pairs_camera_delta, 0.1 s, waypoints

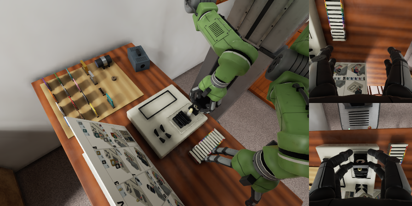R 193 -1 631, -12 47 87, 61 73 -31, 35, tips 18 -26 147, 18 25 147, -18 26 147, -18 -26 147. L 225 213 447, -8 54 84, 63 68 -38, 126, tips 18 74 147, 18 -74 147, -18 -74 147, -18 74 147. Base. Camera 623, 8 -54 -83

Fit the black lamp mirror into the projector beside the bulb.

R: position x=-3 y=+1 z=+7 rotation rx=-2.9 ry=+1.7 rz=-1.5 grip=+1 index index_x=+0 index_y=+0 index_z=+0 middle middle_x=+0 middle_y=-8 middle_z=-2 ring ring_x=+0 ring_y=+8 ring_z=-2 | L: position x=+0 y=-1 z=+0 | base forward=+0 left=+0 turn_left=+0.0
